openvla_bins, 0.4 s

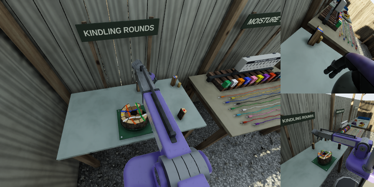R 88 -99 1007, 0 64 76, 100 -3 2, 58, tips 15 11 122, 24 84 123, 7 84 123, -9 32 78, -18 32 70. Base. Head -12 50. Camera 874, 0 -64 -77

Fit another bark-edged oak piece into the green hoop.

68 104 150 128 130 132 159 128 128 128 128 128 128 128 128 128 128 128 128 128 128 128 128 128 128 128 128
